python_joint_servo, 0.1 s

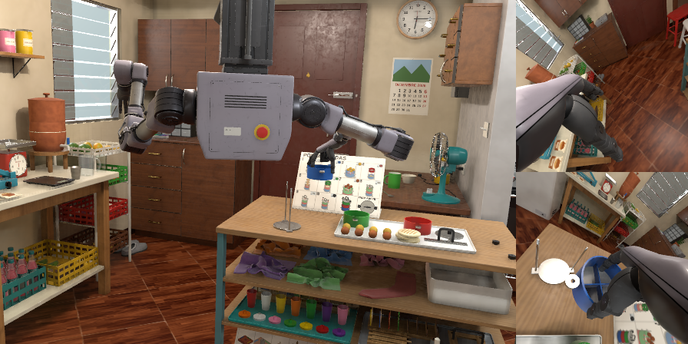R joints 3 71 119 87 -67 -21, 447 -396 1029, 0 -1 -100, 67 74 -1, 90, tips 13 6 126, 25 94 126, 5 127 121, -11 40 66, -27 38 60. L joints 57 26 95 27 -115 3, 592 425 1214, 0 0 -100, -100 0 0, 96, tips 15 12 123, 26 -105 124, 5 -106 125, -16 -106 122, -40 -102 103. Torso joints 789. Base. Camera -1457 130 1357, 98 -12 -18, -12 -99 4
right.servo_j([0.056, 1.242, 2.086, 1.525, -1.176, -0.362])
right.gripper.move(0.090)
right.move_thumb(0.013, 0.006, 0.126)
right.move_index(0.025, 0.094, 0.126)
right.move_middle(0.005, 0.127, 0.121)
right.move_ring(-0.011, 0.040, 0.066)
right.move_little(-0.027, 0.038, 0.060)
left.servo_j([0.994, 0.461, 1.662, 0.477, -2.000, 0.044])
left.gripper.move(0.096)
left.move_thumb(0.015, 0.012, 0.123)
left.move_index(0.026, -0.105, 0.124)
left.move_middle(0.005, -0.106, 0.125)
left.move_ring(-0.016, -0.106, 0.122)
left.move_little(-0.040, -0.102, 0.103)
torso.move(0.789)
base.move(0.000, 0.000, 0.000)

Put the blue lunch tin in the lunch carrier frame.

right.servo_j([0.089, 1.092, 2.226, 1.392, -1.299, -0.248])
right.gripper.move(0.075)
right.move_thumb(0.013, 0.021, 0.126)
right.move_middle(0.005, 0.115, 0.127)
right.move_little(-0.027, 0.037, 0.060)
left.servo_j([0.994, 0.461, 1.661, 0.478, -2.000, 0.044])
